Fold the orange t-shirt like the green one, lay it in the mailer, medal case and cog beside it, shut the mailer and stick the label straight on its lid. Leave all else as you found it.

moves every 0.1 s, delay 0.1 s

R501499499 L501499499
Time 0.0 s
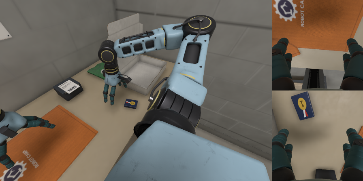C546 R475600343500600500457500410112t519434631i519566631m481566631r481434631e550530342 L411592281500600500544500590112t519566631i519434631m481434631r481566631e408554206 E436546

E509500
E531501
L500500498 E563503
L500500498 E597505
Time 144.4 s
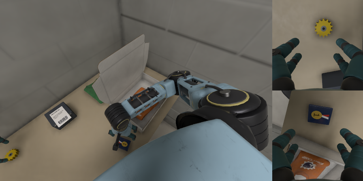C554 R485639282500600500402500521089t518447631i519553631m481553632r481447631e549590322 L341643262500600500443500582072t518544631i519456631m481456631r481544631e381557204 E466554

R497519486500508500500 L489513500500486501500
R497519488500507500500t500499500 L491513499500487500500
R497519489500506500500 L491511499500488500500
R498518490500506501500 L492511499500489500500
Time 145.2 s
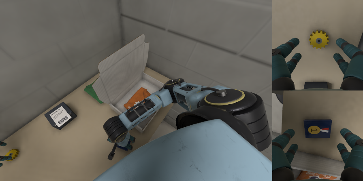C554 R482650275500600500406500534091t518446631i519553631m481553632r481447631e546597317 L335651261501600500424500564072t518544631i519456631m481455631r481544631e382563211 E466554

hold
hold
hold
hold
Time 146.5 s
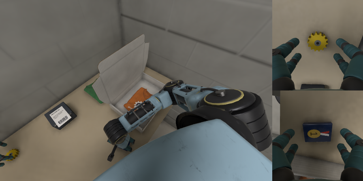C554 R482653274500600500407500535091t518446631i519553631m481553632r481447631e546597316 L334653262500600500422500563072t518544631i519456631m481456631r481544631e383564213 E466554

R501515499t501500500i500500499m500501500r500499500 L502514500
R501516499t500503500i500495500m500496500r500505500e499502499 L502516500t500496500i500507500m500507500r500493500
R501517499t500498499i500501499m500503499r500498499e499502499 L501516500t500499500i500501500m500501500r500499500
R501516500t500502500i500495501m500496500r500505500 L501515499t500496500i500507500m500507500r500493500
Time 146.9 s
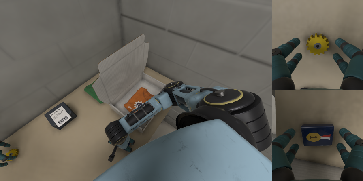C554 R482658274500600500406500535085t518448631i519550631m481551632r481450632e546598316 L334658262500600500422500563066t518542631i519460631m481459631r481540631e384567215 E466554

R501514500t500499500i500503500m500502499r500498500 L501513499t500501500i500498500m500499500r500502500
R501512500r500498500 L502511500
R501509500 L502508500t500501500m500497500r500503500
hold
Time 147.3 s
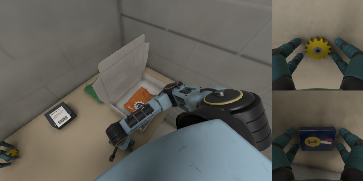C554 R482662274500600500406500535088t518448631i519552631m481552631r481449631e546599315 L334662262500600500422500562067t518542631i519459631m481459631r481541631e386570218 E466554

L502502500
hold
Rt500503500i500497500m500497500r500503500 Lt500496500i500504500m500504500r500496500
Ri500495501m500494501r500505501 Lt500497500i500506500m500506500r500494500
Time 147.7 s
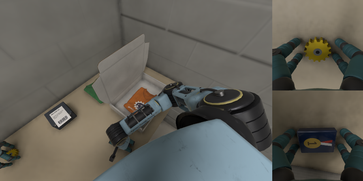C554 R482662274500600500406500535088t518448631i519552631m481552631r481448631e546599315 L334663262500600500422500563067t518541631i519458631m481459631r481541631e386570218 E466554

Ri500497500m500497500r500502500 Lt500497500i500504500m500503500r500497500
Rt500502500i500495500m500494500r500505500 Lt500496500i500505500m500505500r500494500
Rt500504500i500497500m500497500r500502500 Lt500495500i500504500r500496500
Rt500502500i500497500m500496500r500503500 Lt500497500i500505500m500505500r500495500
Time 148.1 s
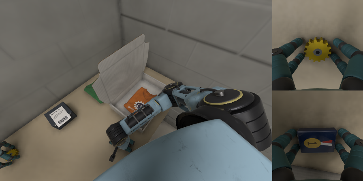C554 R482662274500600500406500535079t518452631i519547631m481546631r481453632e546599315 L334663262500600500422500563056t518536631i519464631m481464631r481535631e386571218 E466554

Rt500507500i500491500m500490500r500509500 Lt500494499i500511499m500511499r500490499
Rt500501500i500498500m500497500r500502500 Lt500490498i500516497m500517497r500484497
Rt500505500i500493500m500492500r500507500 Lt500496500i500503500m500503500r500498500
Rt500508500i500489500m500486500r500513500 Lt500499500i500502500m500502500r500497500
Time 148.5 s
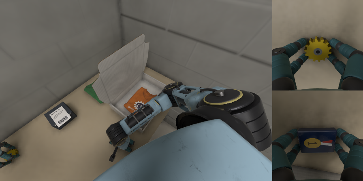C554 R482663274500600500406500535073t518454631i519544632m481544631r481455632e546599315 L334663262500600500422500563041t518530630i519472630m481472630r481530631e386571218 E466554

Rt500509500i500486499m500484499r500515499
Lt500497499i500508498m500508498r500491498
Lt500493499i500513497m500513497r500485497
Lt500493499i500513497m500513497
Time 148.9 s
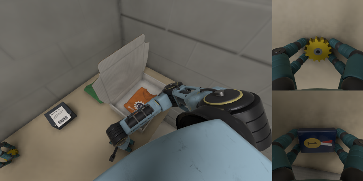C554 R482663274500600500406500535070t518456631i519542631m481542631r481456631e546599315 L334663262500600500422500563041t518529630i519473630m481473630r481529631e386570218 E466554

hold
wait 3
R501492500 L502491499
R502484500 L502483499
R502477501 L503476499
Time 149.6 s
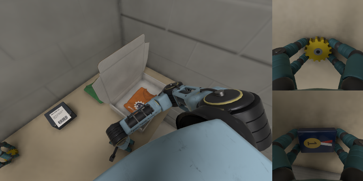C554 R482661274500600500406500535070t518456631i519542631m481542631r481456631e546599315 L334661261500600500422500563040t519529630i519473630m481473630r481529631e385569217 E466554

R502474501 L504473499
R503473502 L506473499
R503473503 L507473499
R505472507500501500500 L510474499
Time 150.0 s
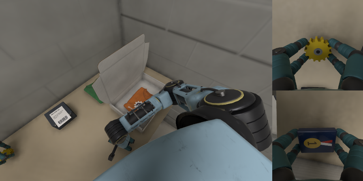C554 R482653275499600500407499535070t518456631i519542631m481542631r481456631e546597317 L335653262500600500422500563040t519529630i519473630m481473630r481529631e383563211 E466554

R507471513500502499500 L513474499
R510470522500503499500 L519473498
R514469530500504500500 L525472498
R518471539500504500500 L534471498
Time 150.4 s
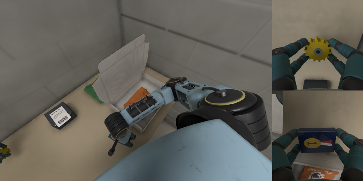C554 R484644281500600500407500538070t518456631i519542631m481542631r481456631e550593320 L340645261499600500422500563040t519529630i519473630m481473630r481529631e381558204 E466554

R521475546500504500500 L543471497e498481472
R523483550501505500500 L552472496
R524490552501505500500 L559473496
R525496554501505500500 L565475495
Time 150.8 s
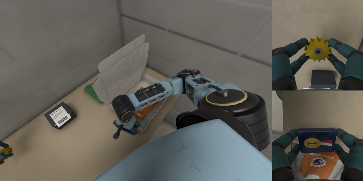C554 R491638295499600500409500542070t518456631i519542631m481542631r481456631e562585324 L353637260499600500422499563040t519529630i519473630m481473630r481529631e381553194 E466554

R526498557500506499500 L568478496
R528499560500506500500e538468501 L568482496
R529499563500506500500 L567486496
R530499565501506500500 L566489496
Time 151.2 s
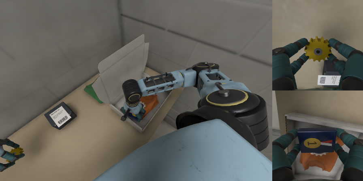C554 R498637313500600499412500548070t518456631i519542631m481542631r481456631e574576325 L373631259499600500422499562039t519529630i519473630m481473630r481529631e382551187 E466554

R530499566501506500500 L565490496
R530499566501506500500 L564492496
R529499565501506500500 L564493496
R528499562501506500500 L562494496e497497510
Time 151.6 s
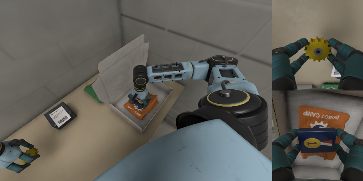C554 R507637333500600499415500553070t518456631i519542631m481542631r481456631e582569323 L393628258499600500422499563039t519529630i519473630m481473630r481529631e382551185 E466554

R527499559501506500500 L561495496
R524499556501505500500 L558495497
R522499552501505500500 L556496496
R519500548501504500500 L553496497
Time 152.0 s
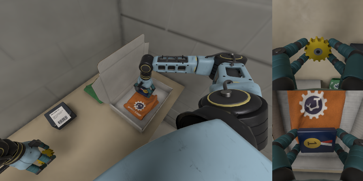C554 R515637351500600499418500558070t518456631i519542631m481542631r481456631e584566322 L411627257499600500422499562039t519529630i519473630m481473630r481529631e381550190 E466554

R516502543501504500500 L549497497
R514507539 L545498497
R512511535 L542498497
R510514531501502500500 L538498497
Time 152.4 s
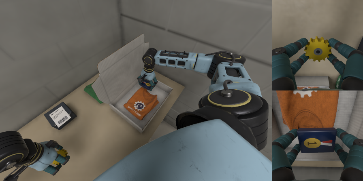C555 R519639364500600499420500561070t518456631i519542631m481542631r481456631e582567323 L425626256499600500422499563039t519529630i519473630m481473630r481529631e380551198 E466554

R508516528 L535499497
R507517525 L532499497
R506517523501501500500 L529499497
R506516521 L527499498e502502525
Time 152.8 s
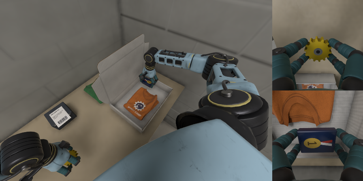C555 R522644373500600499421500562070t518456631i519542631m481542631r481456631e578570324 L435626256499600500422500562039t519529630i519473630m481473630r481529631e380552207 E466554

R505514518501501499500 L524500498e503501524
R504510513 L518500498e503500519
R502505507501501500500
hold
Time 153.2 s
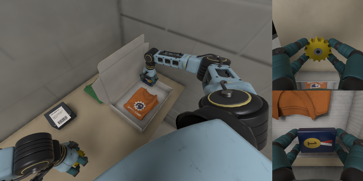C555 R523648378500600500422500562070t518456631i519542631m481542631r481456631e575572325 L441626255499600500422500562039t519529630i519473630m481473630r481529631e381553213 E466554

hold
hold
hold
hold
hold
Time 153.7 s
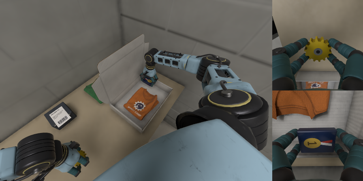C555 R523649378500600500422500563070t518456631i519542631m481542631r481456631e575572325 L442626255500600500422500563039t519529630i519473630m481473630r481529631e381553213 E466554

L499500499
R499499498
L499501498
hold
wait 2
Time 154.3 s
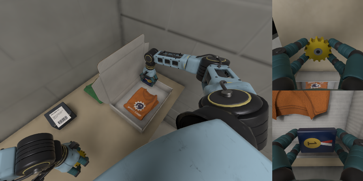C555 R523649378500600500422500563070t518456631i519542631m481542631r481456631e575572325 L441626255500600500422500563039t519529630i519473630m481473630r481529631e381553213 E466554

R500501499
R500504499 L500499499
R500508499
R500511499
R500514499
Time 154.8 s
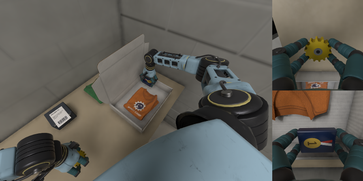C555 R523651378500600500422500563070t518456631i519542631m481542631r481456631e574573325 L441626255500600500422500563039t519529630i519473630m481473630r481529631e381553213 E466554

R499516499 Li501512497r501485496
R499518499
R499519499
R500518499
